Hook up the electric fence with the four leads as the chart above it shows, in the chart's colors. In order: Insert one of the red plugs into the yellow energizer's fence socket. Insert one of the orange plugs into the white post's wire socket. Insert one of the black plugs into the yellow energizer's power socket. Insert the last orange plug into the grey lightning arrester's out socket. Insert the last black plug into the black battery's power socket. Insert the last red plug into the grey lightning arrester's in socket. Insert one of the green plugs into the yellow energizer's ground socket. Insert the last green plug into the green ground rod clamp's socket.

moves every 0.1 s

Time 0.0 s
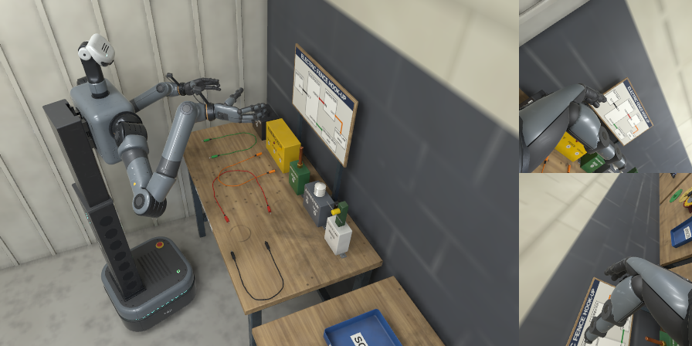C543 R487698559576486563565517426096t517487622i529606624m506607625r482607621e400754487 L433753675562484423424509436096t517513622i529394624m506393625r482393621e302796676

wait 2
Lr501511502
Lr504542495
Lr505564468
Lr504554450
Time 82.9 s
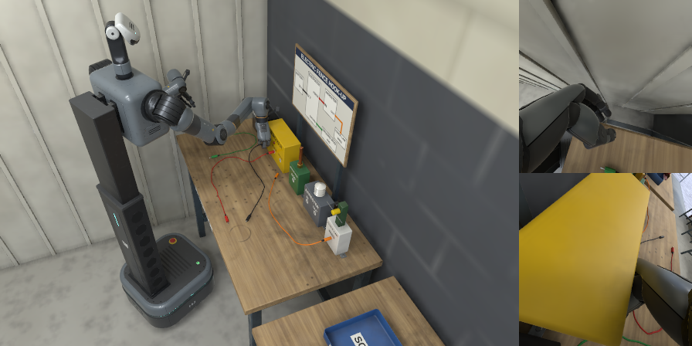C543 R501832665490594533516534407005t515536622i524558625m506558625r486543556e446769603 L401809723561579500571445456023t517473624i525433625m506433625r487460567e323787659

R504498505
R505498506
R507498506
hold
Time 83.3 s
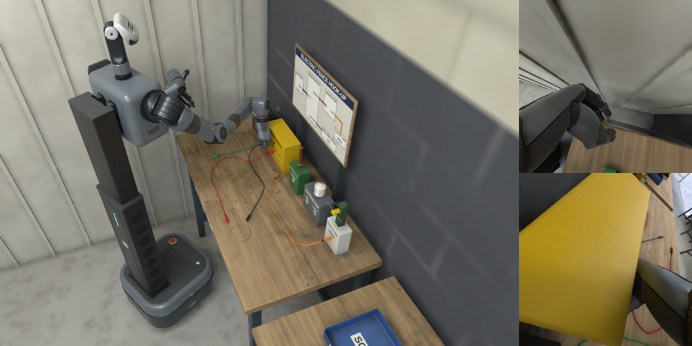C543 R501832665490594532516534407005t515536622i525558625m506558625r486543556e446768604 L401809722561579500571445456023t517473624i525433625m506433625r487460567e323787659

R507498506
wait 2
R508498507
R509498508
hold
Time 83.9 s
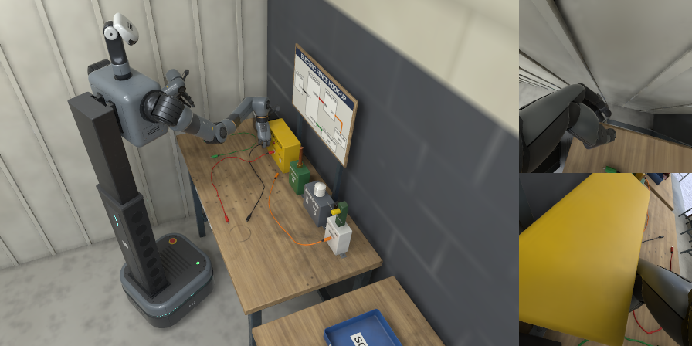C543 R501832665490594533516534407005t515537622i525559625m506558625r486543556e446768604 L401809722561579500571445456023t517473624i525433625m506433625r487460567e323787659

R508498507
R504498505
R501498502500499500500
R499499501
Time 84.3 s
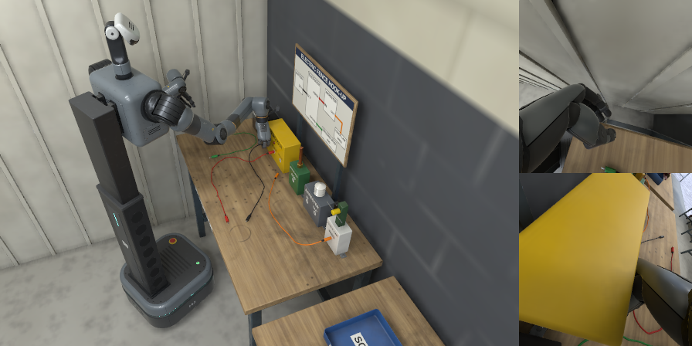C543 R501832665491594533516534407005t515537622i525558625m506558625r486543556e446769603 L401809723561579500571445456023t517473624i525433625m506433625r487460567e323787659

R498499500
R498498500500500501500
hold
R498499501
hold
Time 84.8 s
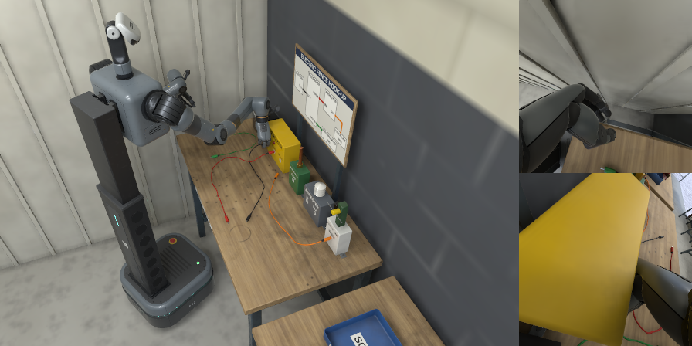C543 R501832665490594533516534407005t515537622i525558625m506558625r486543556e446769603 L401809723561580499571445456023t517473624i525433625m506433625r487460567e323787659

Rt506532484i498481492m500483491
R499499501t502512496i499493498m500494497
R499499502t500499500i500501500m500501500
Rt500499500i500501500m500501500
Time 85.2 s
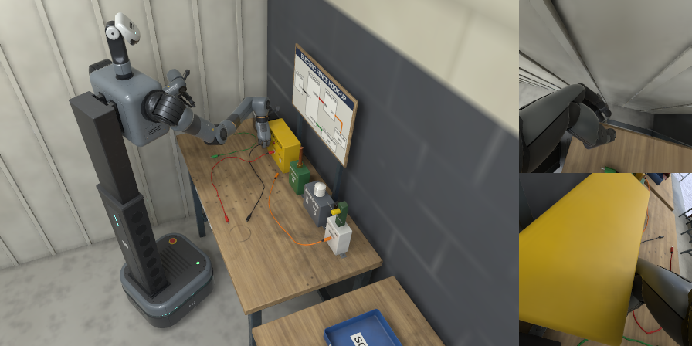C543 R501831665490594533516534407009t516535623i525560625m506560625r486543556e446769603 L401809723561579500571445456023t517473624i525433625m506433625r487460567e323787659

R499499501t500498500i500501500m500501500
Rt500498500i500501500m500501500
R498499500t500494500i500504499m500505499r500499502
R496495498t501492500i501507499m500507499r500499505
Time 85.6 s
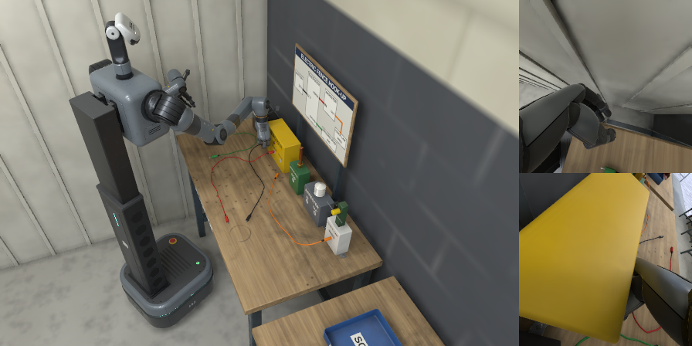C543 R500831665490594533516534407016t515531623i525564625m506563625r486543557e445769603 L401809723561579499571445456023t517473624i525433625m506433625r487460567e323787659

R494491495500500499500t501492501i501506499e499507489
R487488490501500496500t501497501i500503500m500502500r500499505
R479487485502500493500r500499505
R473489484504500490500i500499500
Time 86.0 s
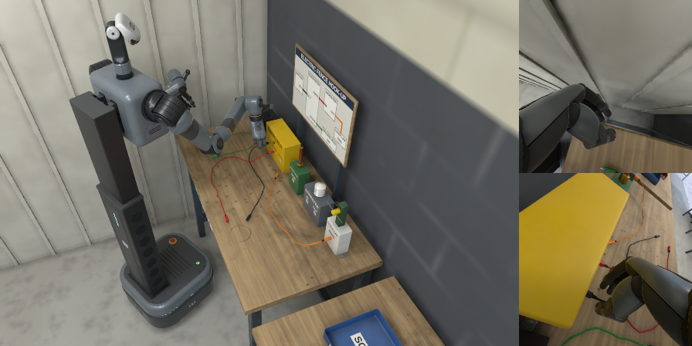C543 R494826661497594535519535408025t516526624i525568625m506567624r487541564e442776595 L401809723561579499571445456023t517473624i525433625m506433625r487460567e323787659

R471491486505500489500r500499504
R473493488504500490500i500499500
R479494490503500491500
R488497495
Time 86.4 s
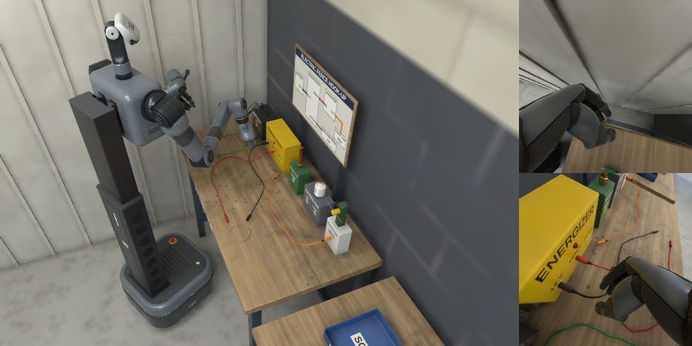C543 R484823656511591541524537410024t517527624i525567625m506567624r487540567e432783583 L401809723561579499571445456023t517473624i525433625m506433625r487460567e323787659

hold
R500500500500500500500
hold
R500500500
